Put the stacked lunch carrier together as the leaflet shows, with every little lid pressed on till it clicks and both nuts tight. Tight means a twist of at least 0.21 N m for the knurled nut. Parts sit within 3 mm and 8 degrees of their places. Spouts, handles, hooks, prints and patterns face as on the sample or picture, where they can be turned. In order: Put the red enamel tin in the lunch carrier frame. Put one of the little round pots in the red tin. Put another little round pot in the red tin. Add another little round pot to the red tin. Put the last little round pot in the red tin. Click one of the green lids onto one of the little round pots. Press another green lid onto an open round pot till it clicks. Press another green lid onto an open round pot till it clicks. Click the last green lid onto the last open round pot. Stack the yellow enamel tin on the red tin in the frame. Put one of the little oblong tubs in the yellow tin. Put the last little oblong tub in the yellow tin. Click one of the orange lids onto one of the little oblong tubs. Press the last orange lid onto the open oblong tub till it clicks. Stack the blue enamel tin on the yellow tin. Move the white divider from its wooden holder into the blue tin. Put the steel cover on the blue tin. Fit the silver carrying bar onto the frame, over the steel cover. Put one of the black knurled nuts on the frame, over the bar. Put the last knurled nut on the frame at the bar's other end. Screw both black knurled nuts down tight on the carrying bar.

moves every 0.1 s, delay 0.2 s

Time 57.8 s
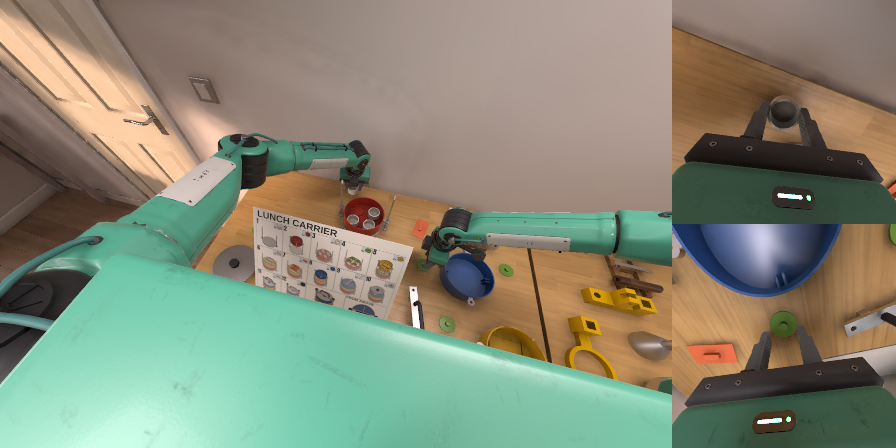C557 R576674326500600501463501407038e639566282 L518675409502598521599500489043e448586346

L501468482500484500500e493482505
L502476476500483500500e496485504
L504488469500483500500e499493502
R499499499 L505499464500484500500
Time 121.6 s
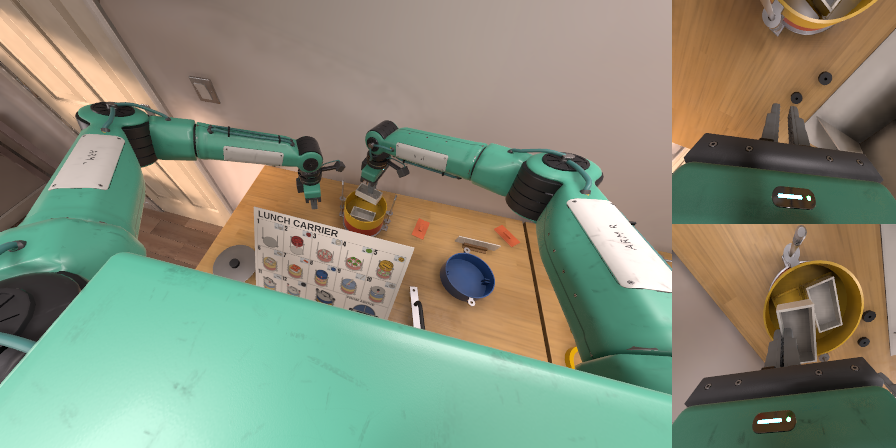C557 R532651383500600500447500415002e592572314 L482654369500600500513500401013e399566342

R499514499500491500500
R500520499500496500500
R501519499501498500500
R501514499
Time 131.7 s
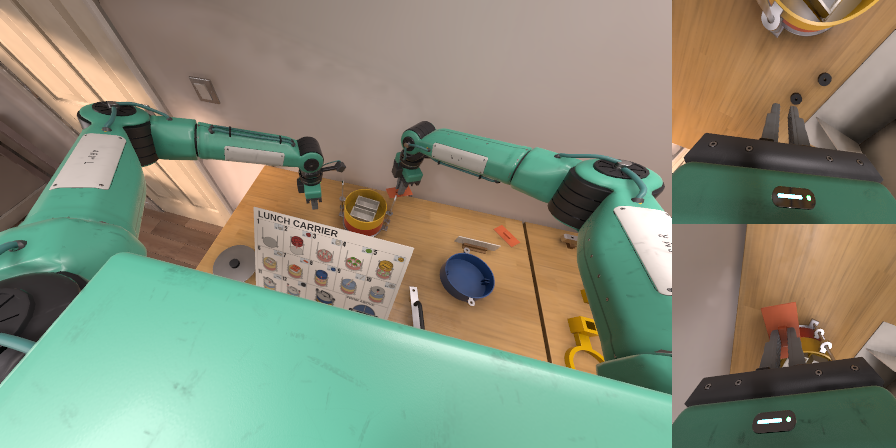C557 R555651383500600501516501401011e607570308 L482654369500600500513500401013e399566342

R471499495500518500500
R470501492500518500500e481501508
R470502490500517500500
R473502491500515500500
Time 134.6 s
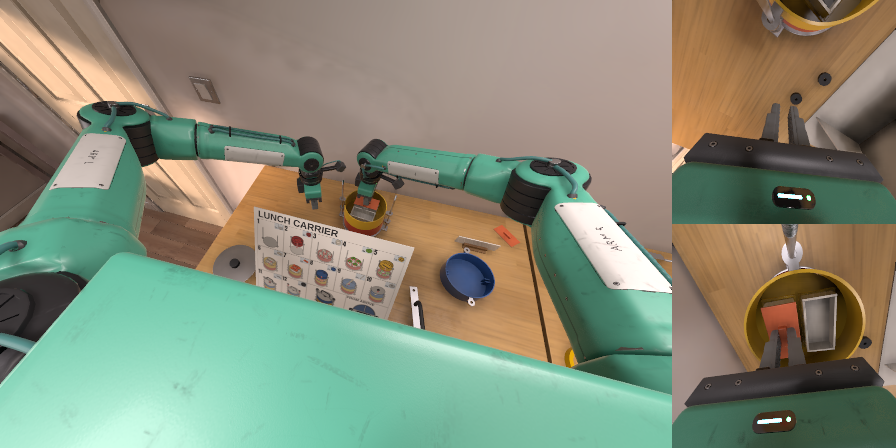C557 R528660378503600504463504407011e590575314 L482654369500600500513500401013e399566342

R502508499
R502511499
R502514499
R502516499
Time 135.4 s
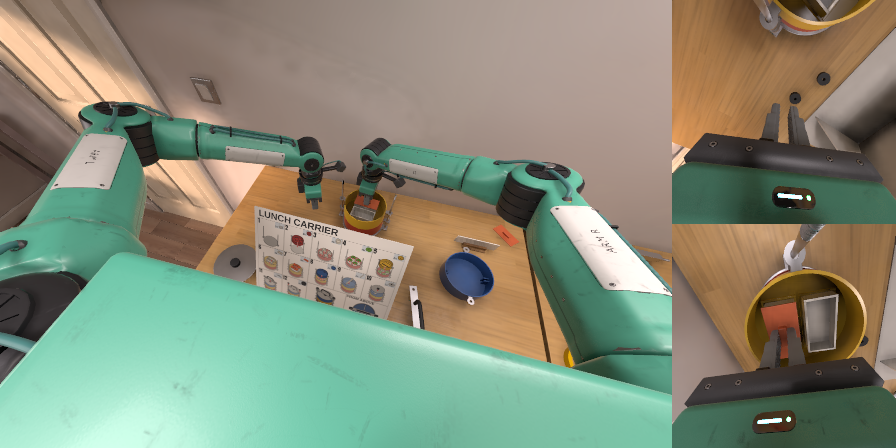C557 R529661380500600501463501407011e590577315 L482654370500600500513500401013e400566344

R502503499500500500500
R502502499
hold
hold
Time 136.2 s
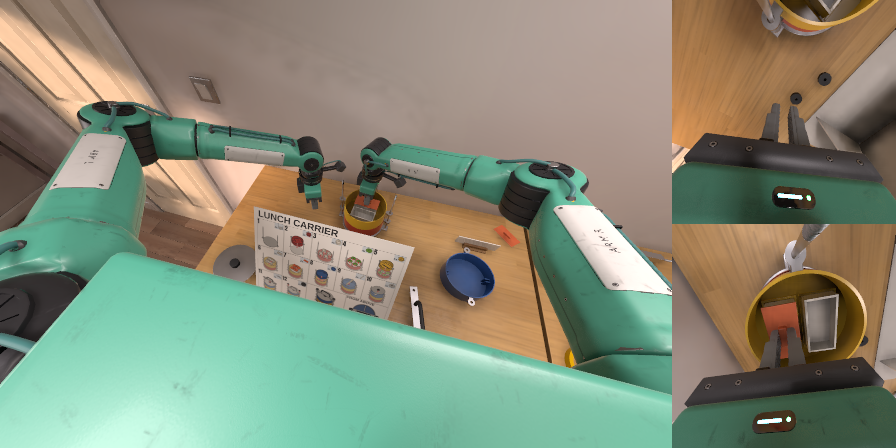C557 R529661379500600501463501407011e590576314 L482654369500600500513500401013e399566342

R501499499500500500512
hold
hold
R500499498
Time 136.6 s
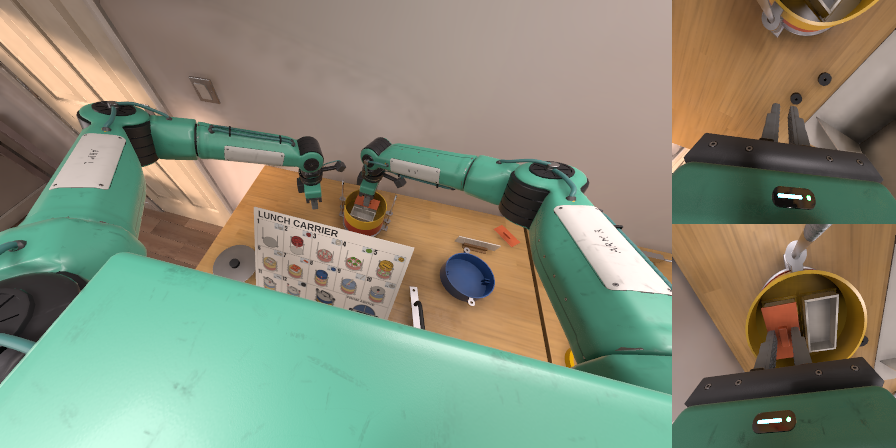C557 R529661379500600501463501407023e590576314 L482654369500600500513500401013e399566342

R500497498
R501490498
R507484498500499500500
R519480496500497500500
R532480493500494500500
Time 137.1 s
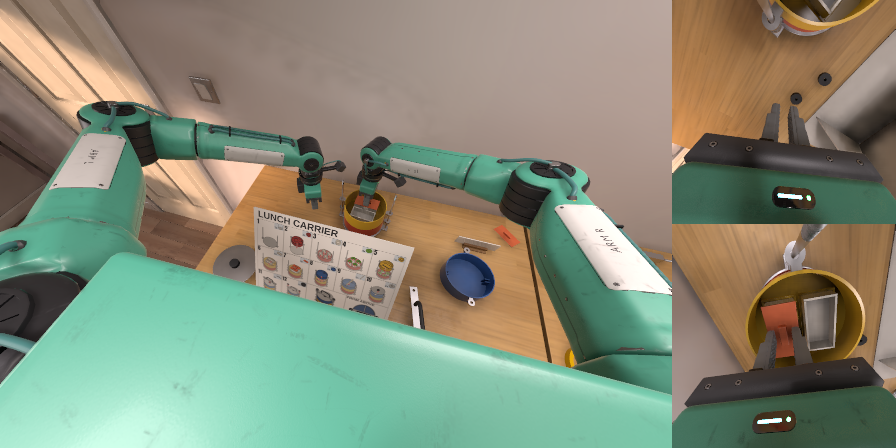C557 R529659378500600501463501407023e591575314 L482654369500600500513500401013e399566342

R545484491500492500500
R553490490500490500500
R556495489500490500500
R555500489500490500500
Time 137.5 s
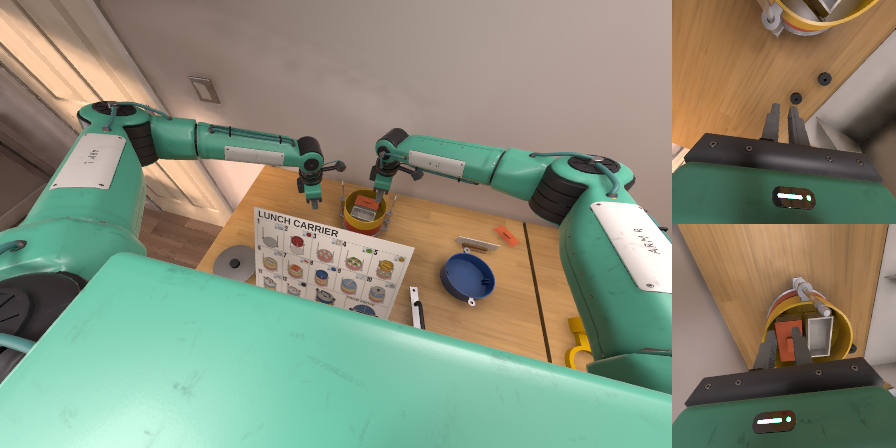C557 R541652376500600501471501404023e603570310 L482654369500600500513500401013e399566342

R554504489500490500500
R553508489500491500529
R553511490500491500500
R553512490500491500500
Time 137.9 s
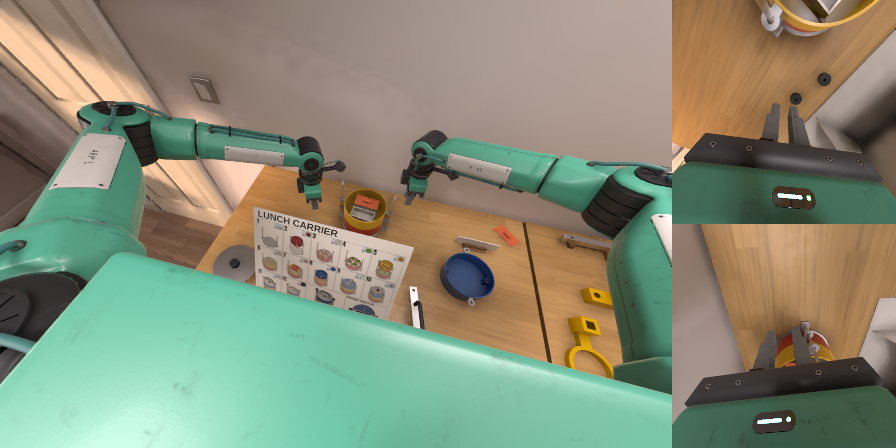C557 R565652372500600501486501401023e619568301 L482654369500600500513500401013e399566342

R553512489500491500500
R553511489500491500500
R552510490500491500500
R553511490500491499500e514502484
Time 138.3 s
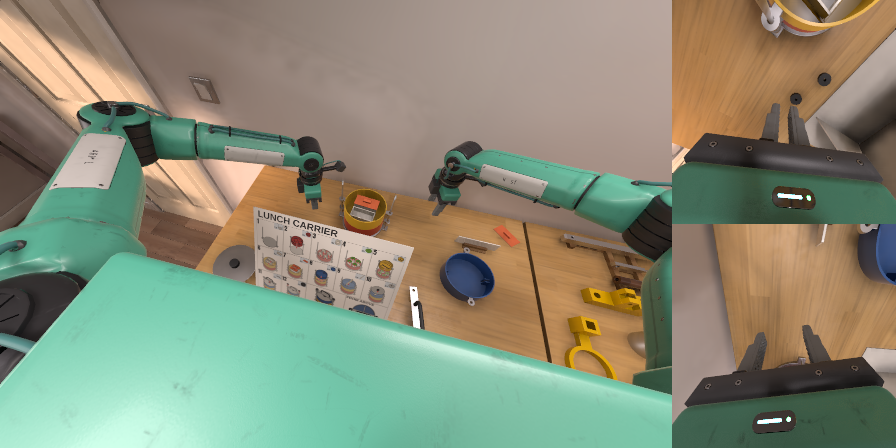C557 R588657368500600501500501400052e631570290 L482654369500600500513500401013e399566342

R552511489500490499500e513502484
R552511490500490500500e511504485
R552512490500491500500
R553511489500491500500
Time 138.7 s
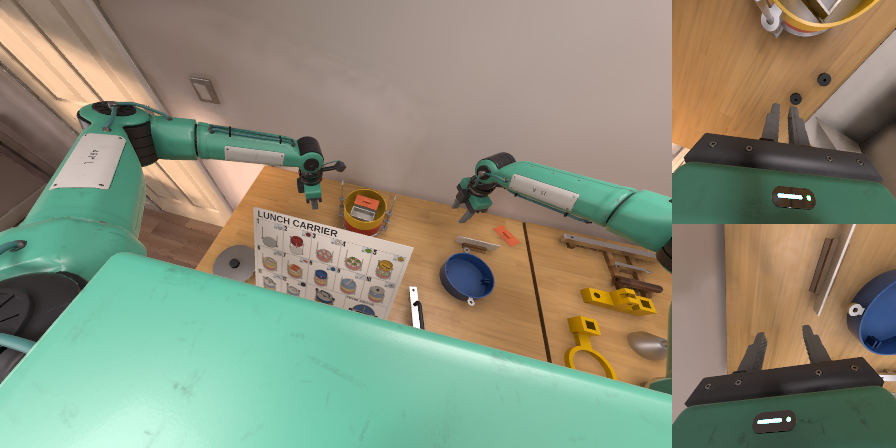C557 R611662364500600501514501401052e639571282 L482654369500600500513500401013e399566342

R551511489500491500500
R551511490500491499500
R550511490500491499500
R546510491500491500500
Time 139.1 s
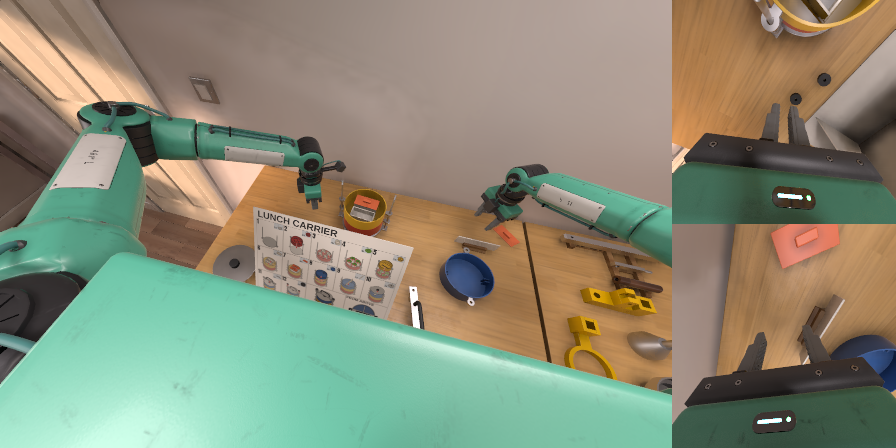C557 R633667360500600501527501404052e643573275 L482654369500600500513500401013e399566342

R539508492501493500500
R530507493501495499500
R521504495500496499500
R512502497500497500500
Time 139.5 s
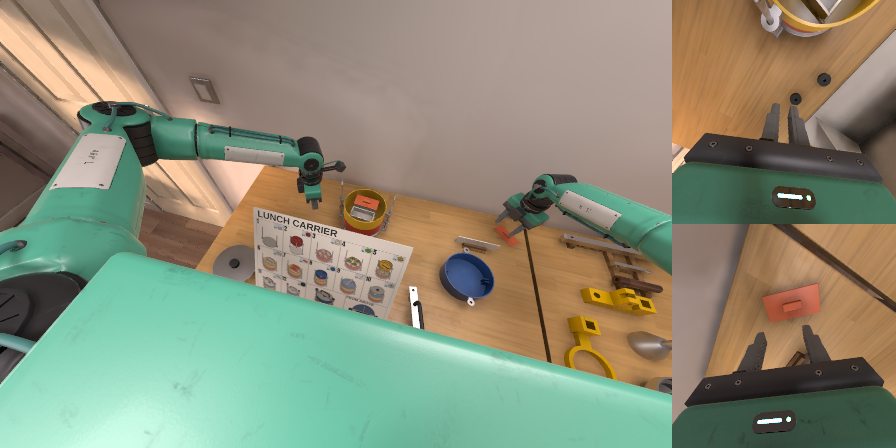C557 R654672356500600501539501408052e644577272 L482654369500600500513500401013e399566342

R505500499
hold
R499498499
hold
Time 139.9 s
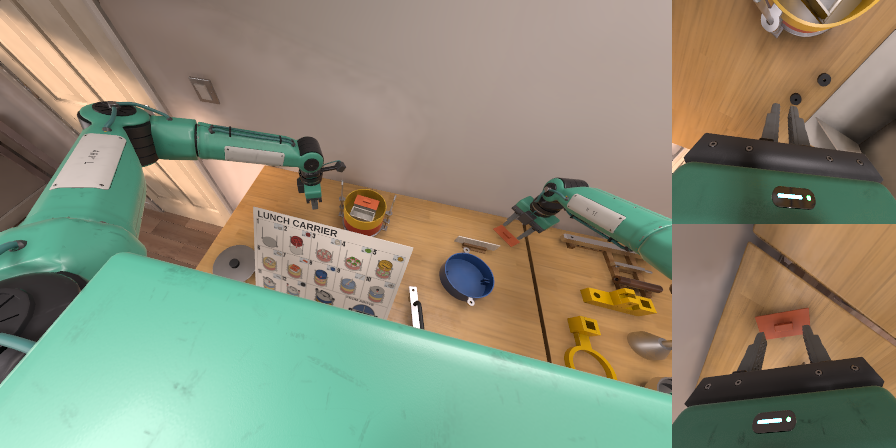C557 R660674355500600501543501410052e644578271 L482654369500600500513500401013e399566342

hold
R499503499
R499508499
R499513499
R498515499
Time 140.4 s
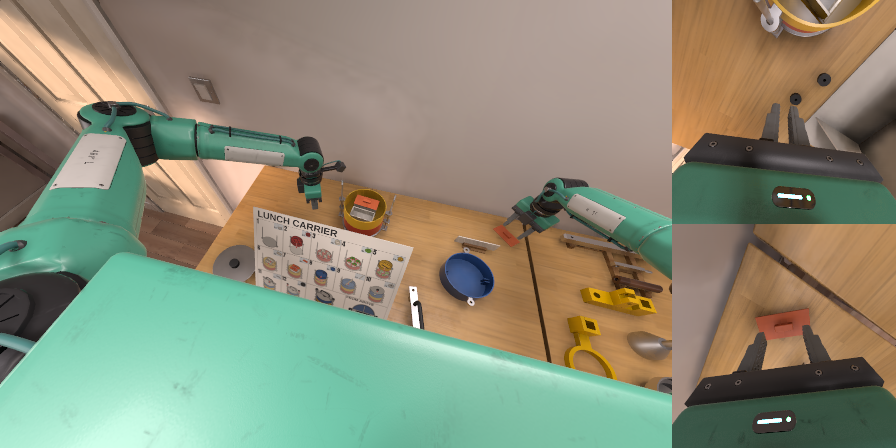C557 R661675355500600501543501410052e643579272 L482654369500600500513500401013e399566342

R499512498
R499508498
hold
hold
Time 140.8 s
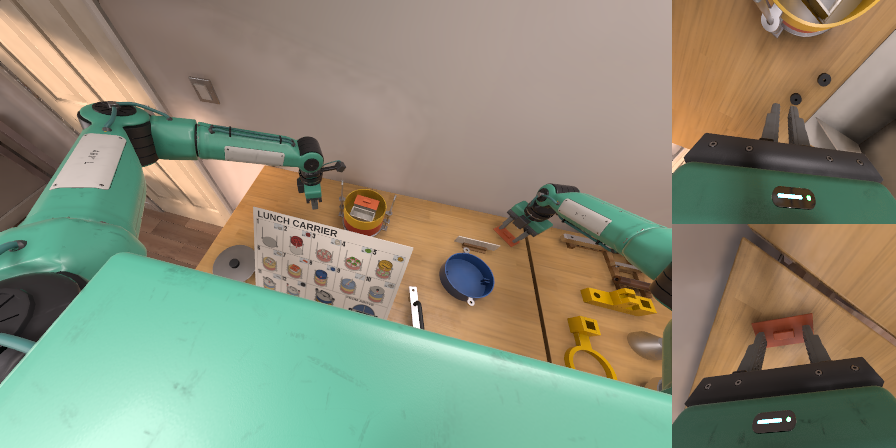C557 R660681355500600501543501410052e641582273 L482654369500600500513500401013e399566342

hold
R499499499500500500460
R499499499500500500460
R499499499500500500460
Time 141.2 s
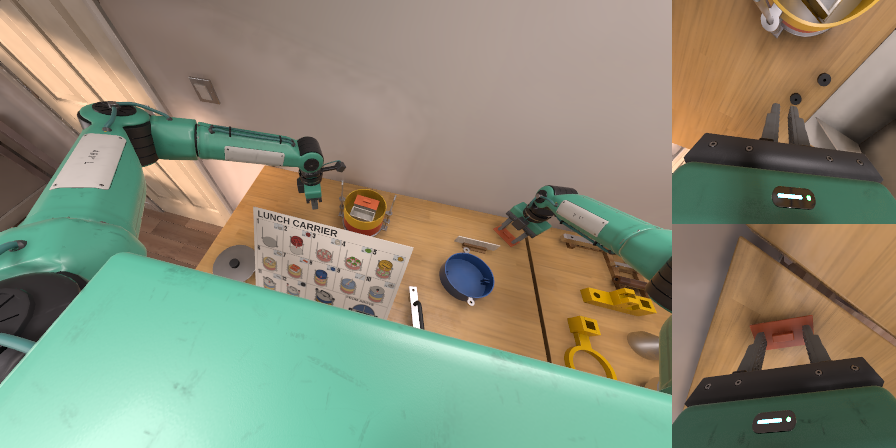C557 R660682355500600501543501410052e641583274 L482654369500600500513500401013e399566342

R499499499500500500490
R499499499500500500490
R499499499500500499490
R499495499
R499489499500500500500
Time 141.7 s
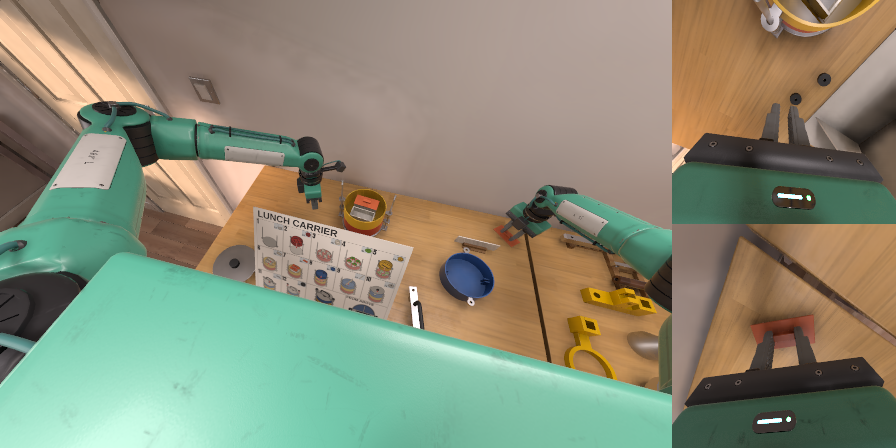C557 R660682355500600501543501410029e641583274 L482654369500600500513500401013e399566342

R493482499500498500500
R482477499500494500500
R470473498500489500500e508481497
R461472498500486500500
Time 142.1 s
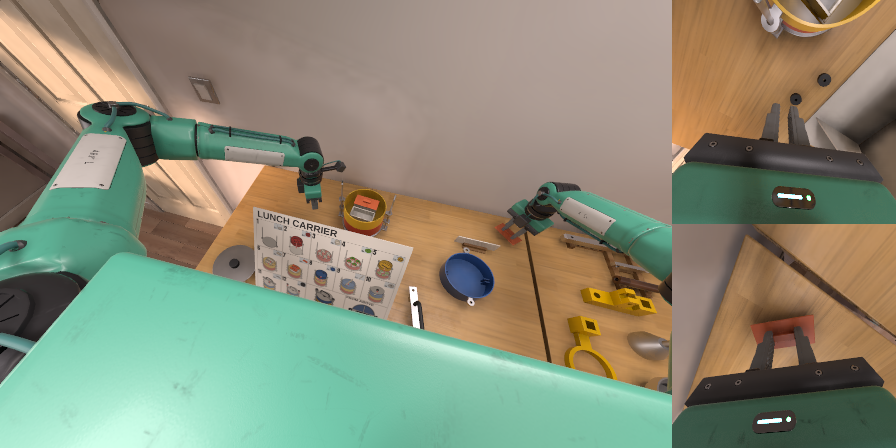C557 R658677355501600501545500411029e642580272 L482654369500600500513500401013e398566342

R455472497500485500500
R452474496500486501500
R452476495500488501500
R452477494499489500500
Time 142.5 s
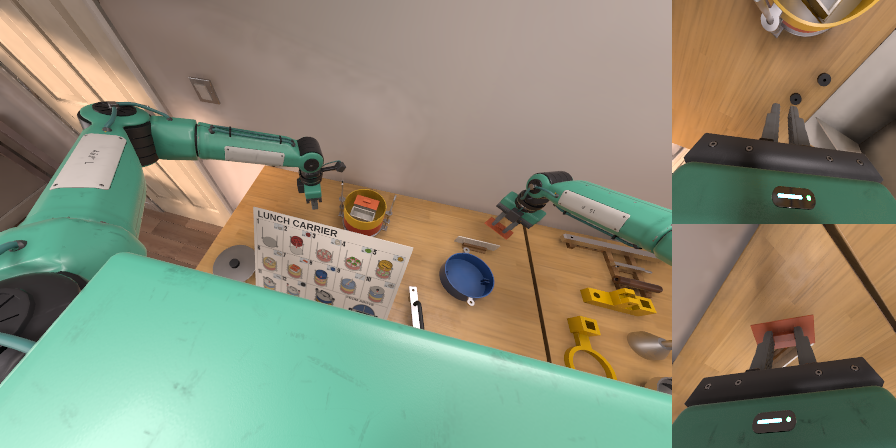C557 R642666354501600501562501422029e647572269 L482654369500600500513500401013e399566342

R451480493499490500500
R450482492500492500500
R449485490500494500500
R449486489500495500500e494494512
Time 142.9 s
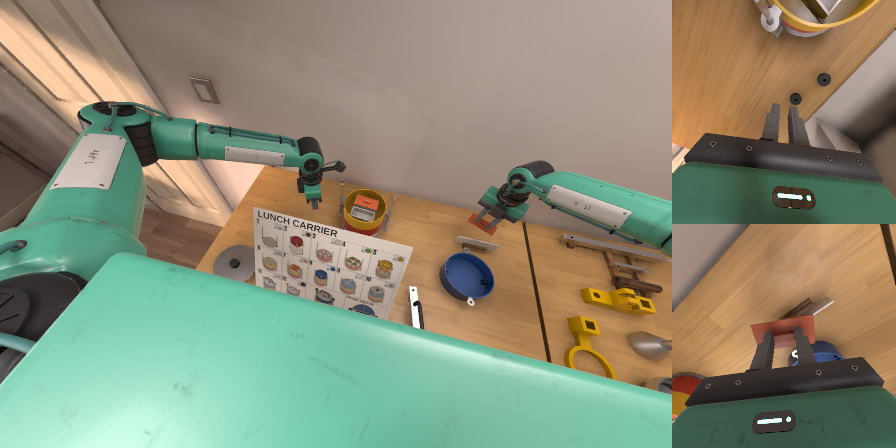C557 R621657352501600501574500433029e648567269 L482654369500600500513500401013e399566342

R449488490500495501500e492494515
R449489490499495501500
R448489491499496500500
R448489493500496500500
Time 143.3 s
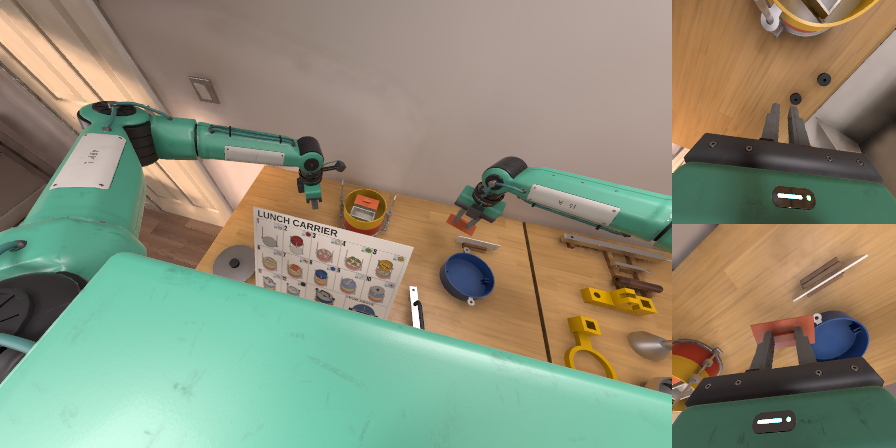C557 R599651348500600501579500439029e646564273 L482654369500600500513500401013e399566342

R447490495500495500500
R448490497500495500500
R448490499500494500500
R448490501500494501500
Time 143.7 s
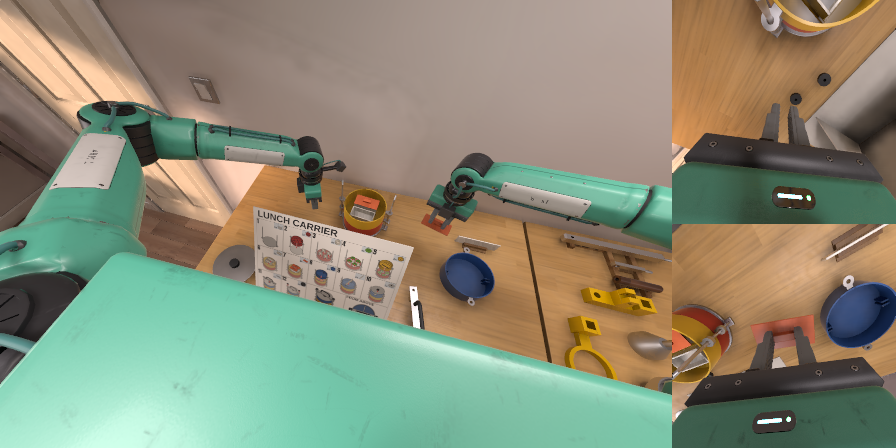C557 R576647346501600501583500444029e640564281 L482654369500600500513500401013e399566342

R448491504500494501500e469498531
R448491506500494500500
R448494510501494500500
R449498514501493500500
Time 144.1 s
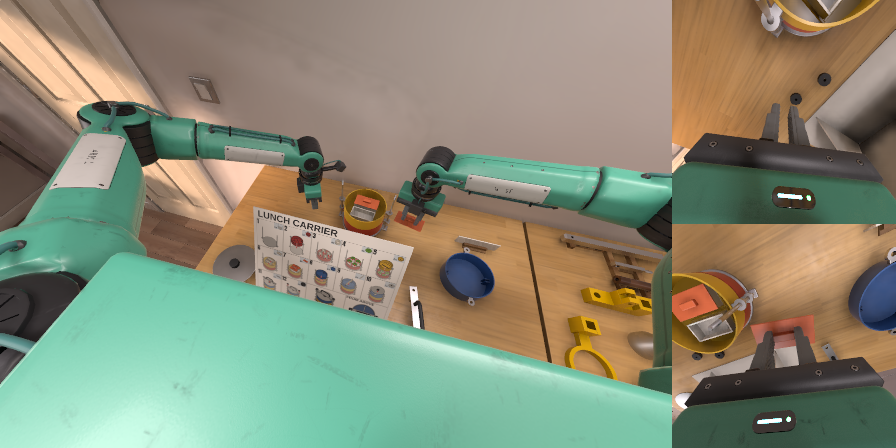C557 R554643347500600500588500452029e629564293 L482654369500600500513500401013e399566342

R454504519500494500500
R460510524500495501500
R469515525
R479516524501498500500
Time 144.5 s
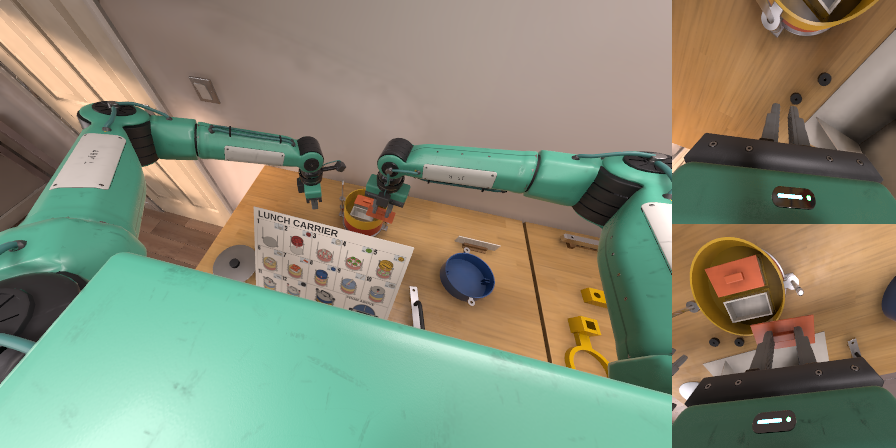C557 R533644355501600500592499460029e612565306 L482654369500600500513500401013e399566342

R488514519
R493509513
R497505506
hold
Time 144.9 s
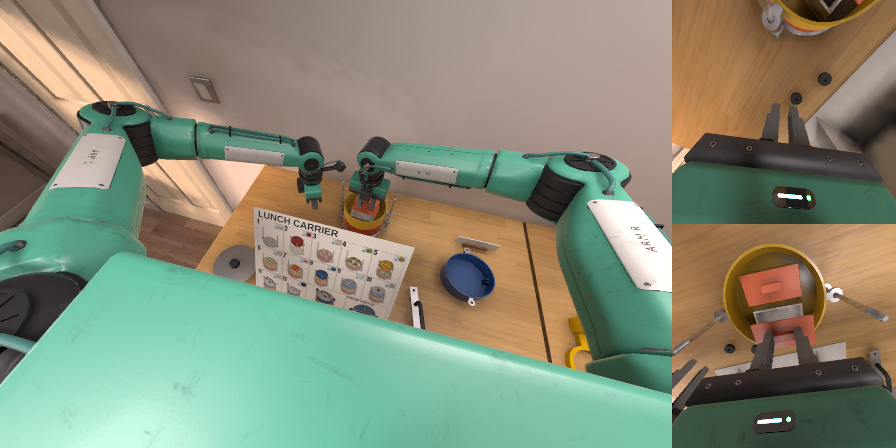C557 R525651364501600501593500463029e599570312 L482654369500600500513500401013e399566342

R501500499
R501499499
hold
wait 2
R502499498
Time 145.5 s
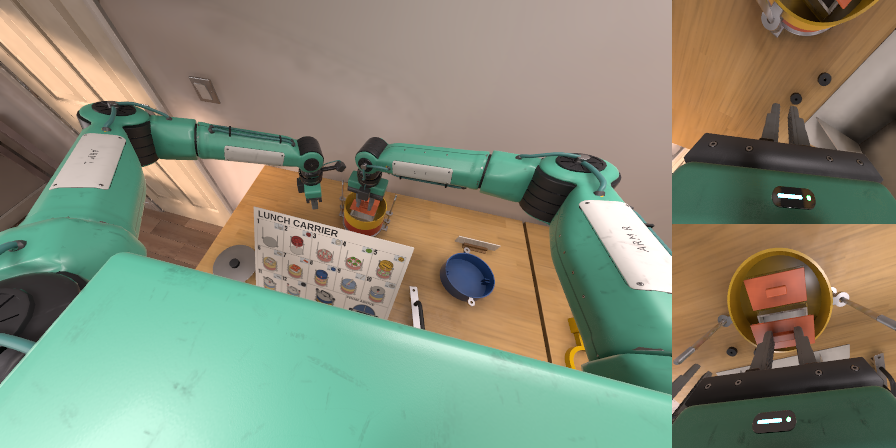C557 R524652366501600501593500463029e597571313 L482654369500600500513500401013e399566342

hold
hold
R501499499
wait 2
R501504498497500500500
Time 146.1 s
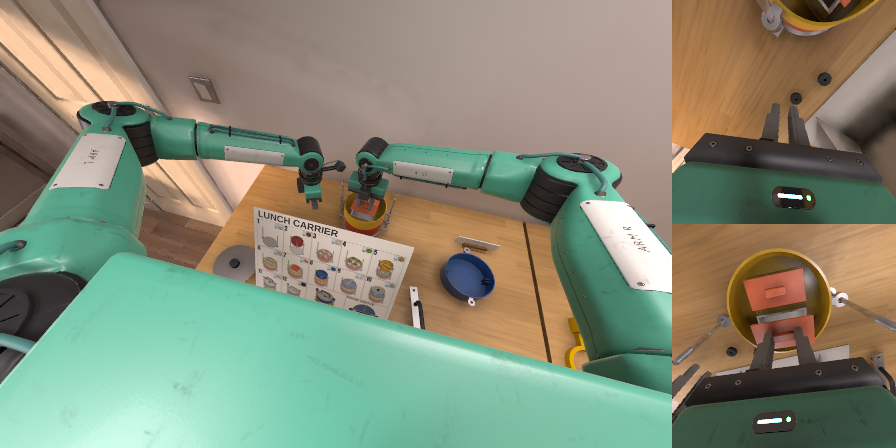C557 R524652366501600501593500463029e597571312 L482654369500600500513500401013e399566342

R500510498493500500500
R500513498493500500500
R500513499494500499500
R501510499
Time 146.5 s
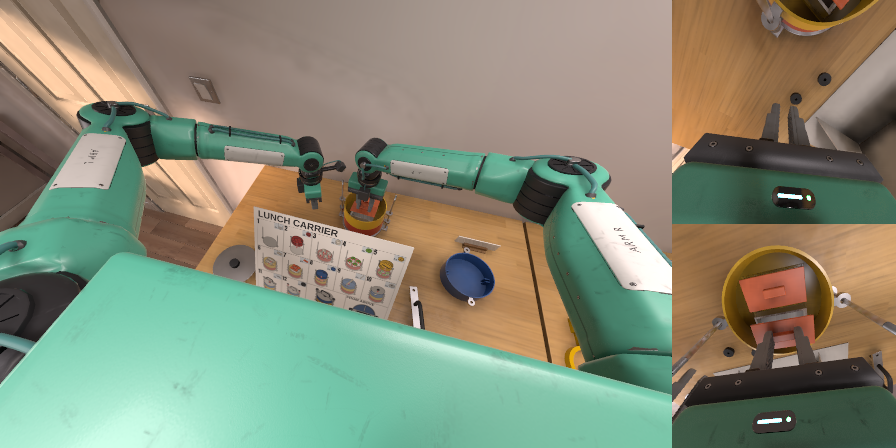C557 R524655366501600494593497463029e595573313 L482654369500600500513500401013e399566342

R500506498
R501503498
R501501499
R500500501
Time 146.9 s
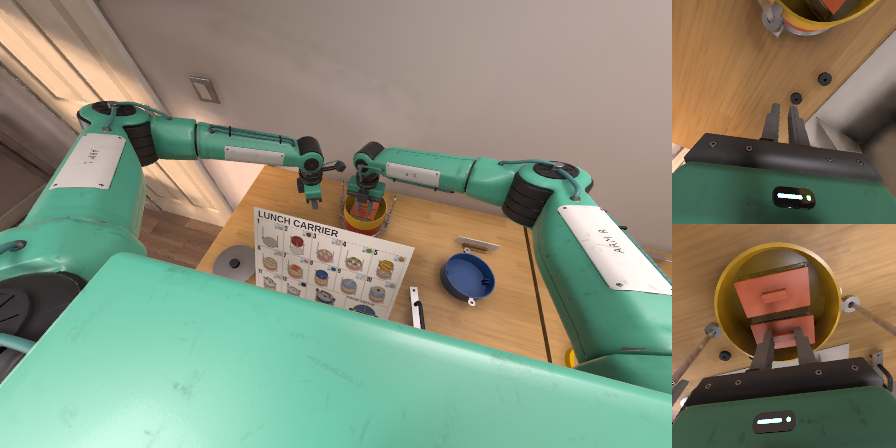C557 R524659366502600491593495463029e592576313 L482654369500600500513500401013e399566342

R499500502
R500499501501500500500
R500499500503500501500
R500501499507500501500
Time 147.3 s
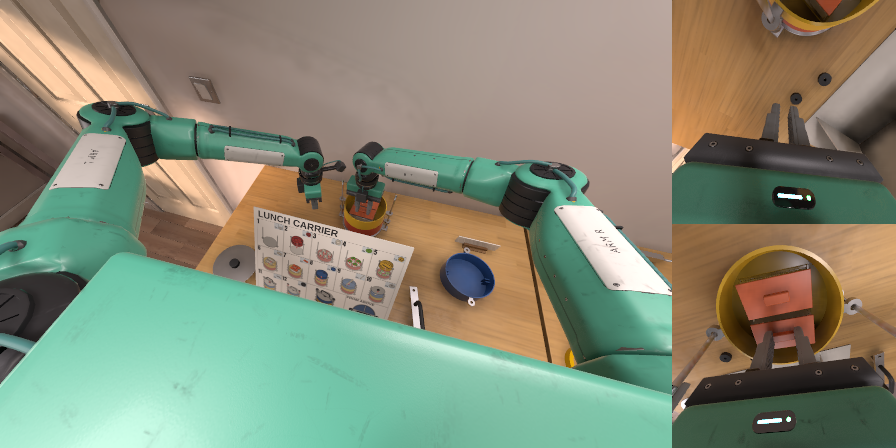C557 R524659367502600491593495463029e591576313 L482654369500600500513500401013e399566342

R501502498509500501500
R501502497507500501500
R502502497
R502505497500500500500
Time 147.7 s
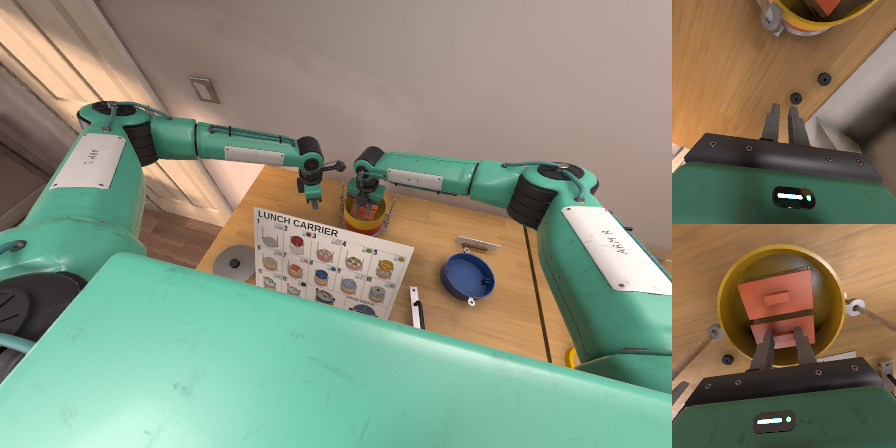C557 R524660367501600500593500463029e593576313 L482654369500600500513500401013e399566342

R502508497
R501511497
R501514497
hold
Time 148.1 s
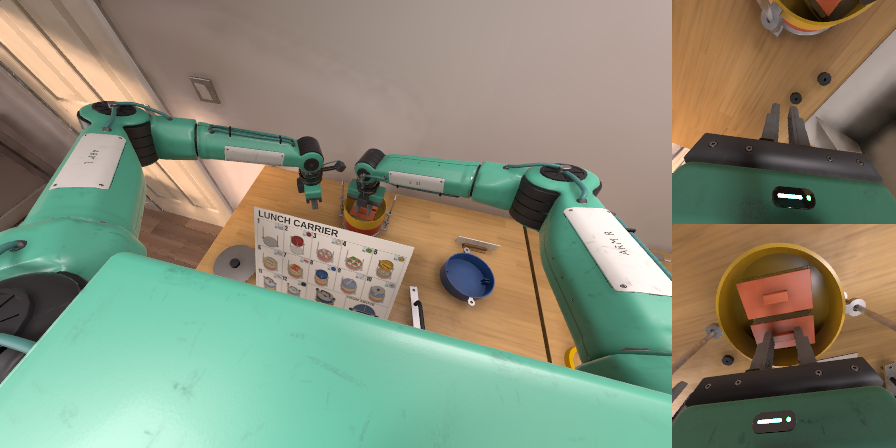C557 R524661367500600502593501463029e595576313 L482654369500600500513500401013e399566342

hold
R502509497
R502505497
R502502497
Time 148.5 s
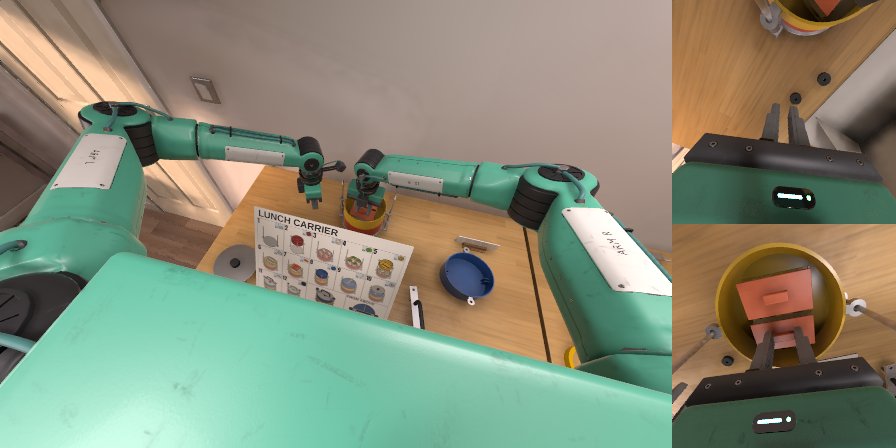C557 R524661367500600502593500463029e594577313 L482654370500600500513500401013e399566343

R501500497
R501499497
hold
hold
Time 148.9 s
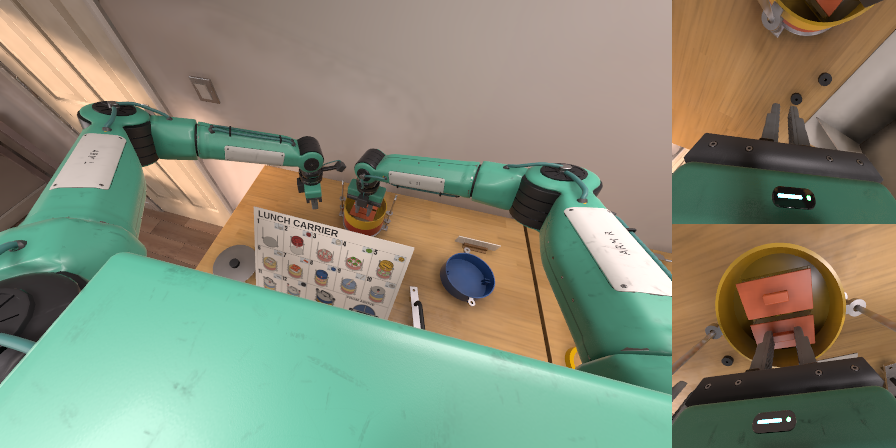C557 R524661366500600501593500463029e595576312 L482654369500600500513500401013e399566342

hold
hold
R501499499500500500511
hold
hold
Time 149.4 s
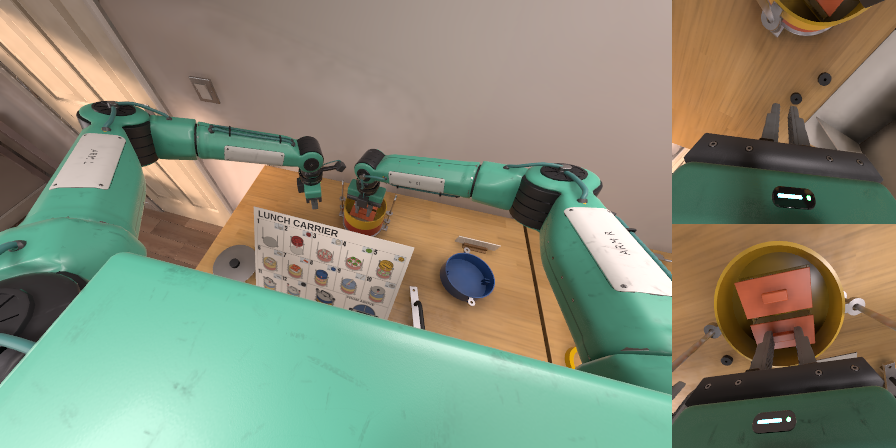C557 R524661366500600501593500463029e595576312 L482654369500600500513500401013e399566342

hold
R501498498
R501492498
R502485498
R509479493501501499500
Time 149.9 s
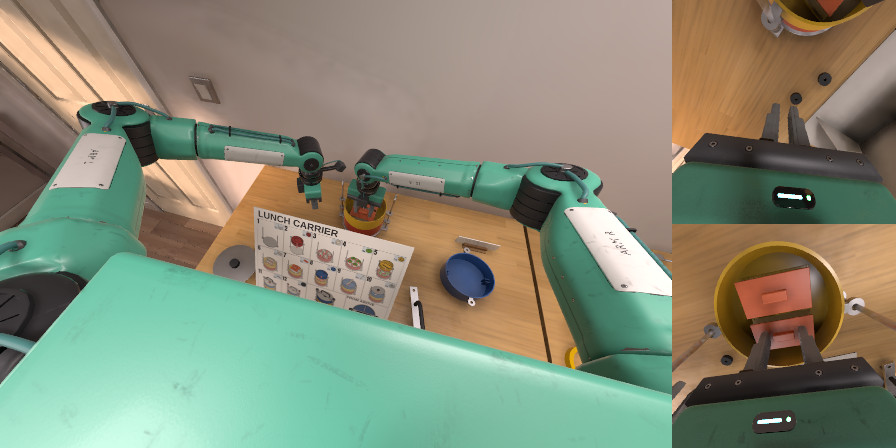C557 R524660366500600501593500463040e595576312 L482654369500600500513500401013e399566342

R519476487502502499500
R532480480503503499500
R541487475503503499492
R544498472503503499500
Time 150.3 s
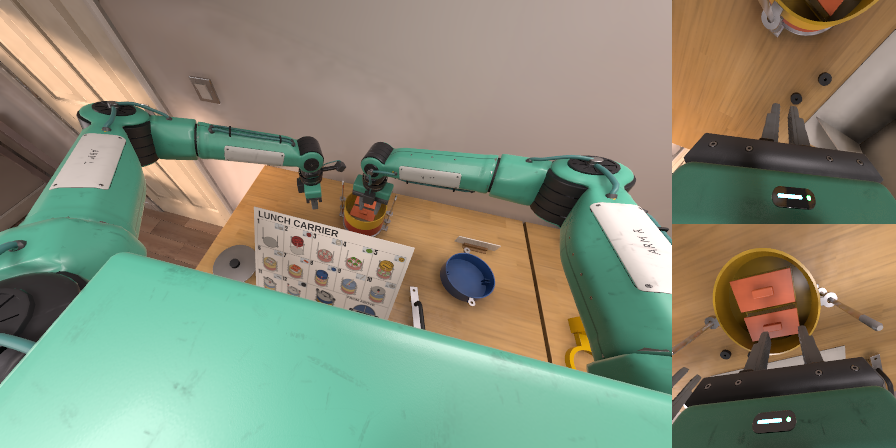C557 R530652362502600503592500461040e601571311 L482654369500600500513500401013e399566342

R544505472503504498500
R543510472503504498500
R543512472503504498500e533499474
R544513471503504498500
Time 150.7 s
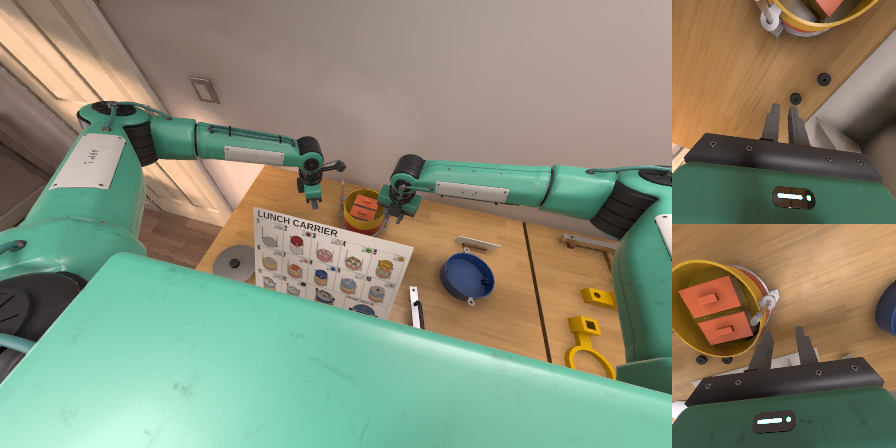C557 R548652351504600508590500456032e619568301 L482654369500600500513500401013e399566342

R543513473503503498500
R543514472503503498500
R543513472503504498500
R542513473503504499500
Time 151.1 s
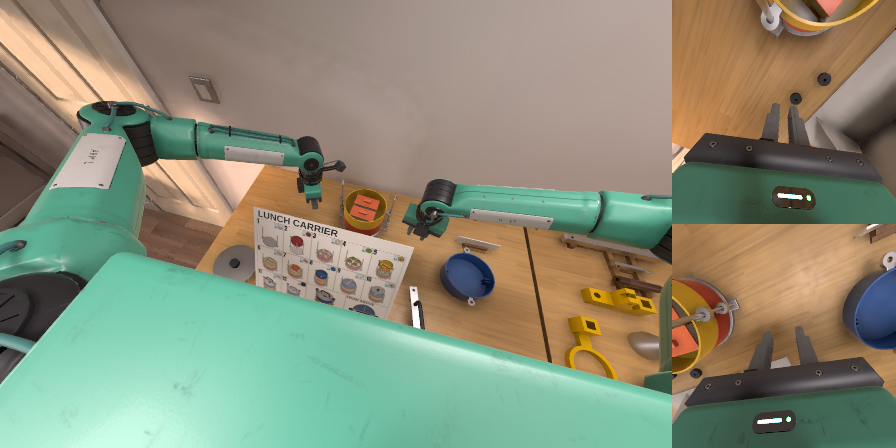C557 R567658340507599513587500451032e634567288 L482654369500600500513500401013e399566342

R539512474502503499500
R533509478502502498500
R527507483502502498500
R519506487502502499500e508498485
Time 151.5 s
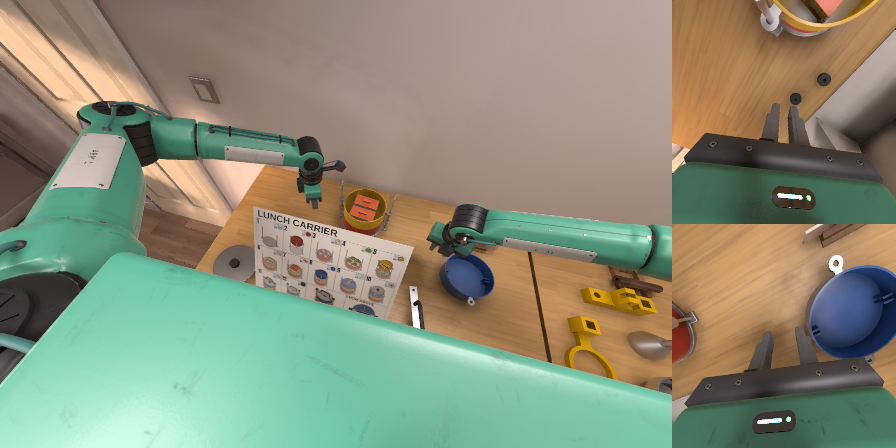C557 R584663329510598516585500447032e645568273 L482653369500600500513500401013e399566342

R512504491
hold
R501500498
hold
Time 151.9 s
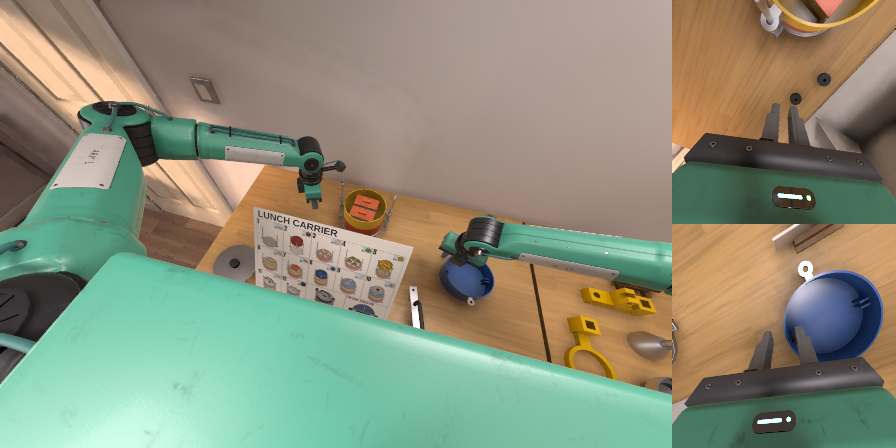C557 R592666324511598518584501445032e650568264 L482654369500600500513500401013e399566342

hold
hold
hold
R498499499
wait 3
R500505499
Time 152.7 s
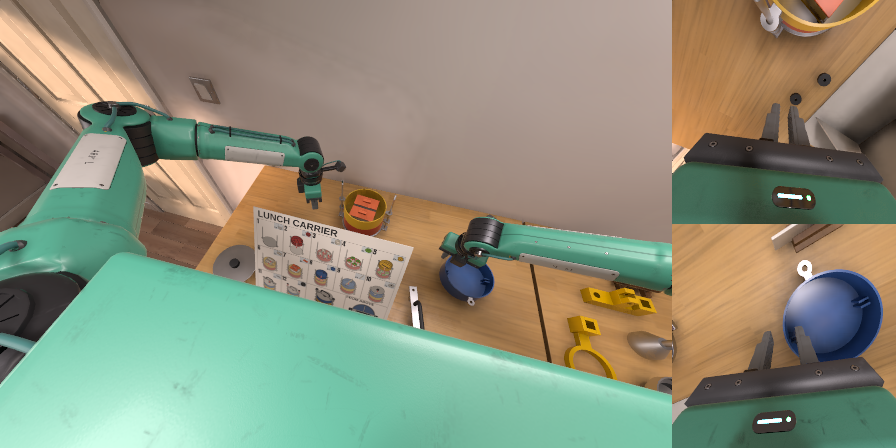C557 R591666324511598518584500445032e650568264 L482654369500600500513500401013e399566342

R500511499
R499515499
R500516500
R500517499
